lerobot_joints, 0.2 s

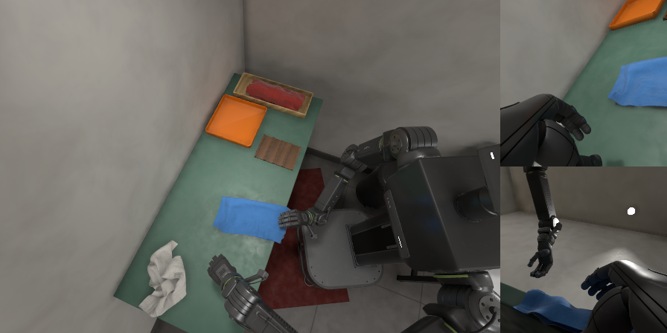R joints 2 22 -58 84 -129 -70 138, 409 -51 802, 98 18 -4, 3 1 100, 66, tips 13 0 104, 18 79 105, 3 79 105, -11 79 102, -23 78 91. L joints 93 30 -101 73 103 -46 -11, 610 86 941, -1 0 -100, -65 76 0, 27, tips 13 -20 104, 18 -59 105, 4 -59 105, -11 -59 102, -24 -60 92. Torso joints 676. Base. Camera 533 107 1783, -2 -39 -92, -100 6 -1
{"right_j1.pos": 1.6, "right_j2.pos": 21.6, "right_j3.pos": -57.6, "right_j4.pos": 84.2, "right_j5.pos": -128.6, "right_j6.pos": -70.0, "right_j7.pos": 137.8, "right_grip.pos": 82, "right_thumb_x.pos": 12.6, "right_thumb_y.pos": -0.4, "right_thumb_z.pos": 104.3, "right_index_x.pos": 17.6, "right_index_y.pos": 78.5, "right_index_z.pos": 105.2, "right_middle_x.pos": 3.3, "right_middle_y.pos": 78.8, "right_middle_z.pos": 105.2, "right_ring_x.pos": -10.6, "right_ring_y.pos": 79.2, "right_ring_z.pos": 101.9, "right_little_x.pos": -22.8, "right_little_y.pos": 78.2, "right_little_z.pos": 90.5, "left_j1.pos": 92.7, "left_j2.pos": 30.2, "left_j3.pos": -101.4, "left_j4.pos": 72.7, "left_j5.pos": 103.3, "left_j6.pos": -45.8, "left_j7.pos": -11.2, "left_grip.pos": 33, "left_thumb_x.pos": 12.7, "left_thumb_y.pos": -19.9, "left_thumb_z.pos": 104.2, "left_index_x.pos": 17.6, "left_index_y.pos": -59.3, "left_index_z.pos": 105.3, "left_middle_x.pos": 3.7, "left_middle_y.pos": -59.0, "left_middle_z.pos": 105.0, "left_ring_x.pos": -10.7, "left_ring_y.pos": -58.9, "left_ring_z.pos": 102.1, "left_little_x.pos": -23.7, "left_little_y.pos": -60.5, "left_little_z.pos": 91.7, "t1.pos": 675.9, "forward.pos": 0.0, "left.pos": 0.0, "turn_left.pos": 0.0}

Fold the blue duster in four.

{"right_j1.pos": 0.6, "right_j2.pos": 22.1, "right_j3.pos": -57.8, "right_j4.pos": 86.0, "right_j5.pos": -128.7, "right_j6.pos": -69.9, "right_j7.pos": 136.7, "right_grip.pos": 83, "right_thumb_x.pos": 12.6, "right_thumb_y.pos": -0.4, "right_thumb_z.pos": 104.4, "right_index_x.pos": 17.6, "right_index_y.pos": 78.7, "right_index_z.pos": 105.2, "right_middle_x.pos": 3.3, "right_middle_y.pos": 78.9, "right_middle_z.pos": 105.2, "right_ring_x.pos": -10.5, "right_ring_y.pos": 79.5, "right_ring_z.pos": 101.8, "right_little_x.pos": -23.2, "right_little_y.pos": 80.5, "right_little_z.pos": 90.3, "left_j1.pos": 92.7, "left_j2.pos": 30.2, "left_j3.pos": -101.4, "left_j4.pos": 72.7, "left_j5.pos": 103.3, "left_j6.pos": -45.8, "left_j7.pos": -11.2, "left_grip.pos": 33, "left_thumb_x.pos": 12.8, "left_thumb_y.pos": -19.6, "left_thumb_z.pos": 104.2, "left_index_x.pos": 17.6, "left_index_y.pos": -59.4, "left_index_z.pos": 105.3, "left_middle_x.pos": 3.8, "left_middle_y.pos": -59.7, "left_middle_z.pos": 105.1, "left_ring_x.pos": -10.6, "left_ring_y.pos": -58.9, "left_ring_z.pos": 102.3, "left_little_x.pos": -23.3, "left_little_y.pos": -60.8, "left_little_z.pos": 91.9, "t1.pos": 675.9, "forward.pos": 0.0, "left.pos": -0.1, "turn_left.pos": 0.0}
